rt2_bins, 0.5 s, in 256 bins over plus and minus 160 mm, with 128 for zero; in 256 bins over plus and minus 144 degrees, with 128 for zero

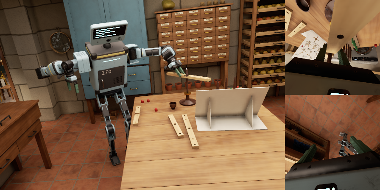R 313 -394 1027, 0 0 -100, -94 -34 0, 110. L 623 435 1040, 62 21 -76, -31 95 1, 36. Base. Camera 2061 -546 1567, -86 37 -36, 43 90 -11

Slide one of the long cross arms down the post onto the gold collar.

0 128 128 128 128 128 128 0 128 128 42 128 128 128 255 128 128 128
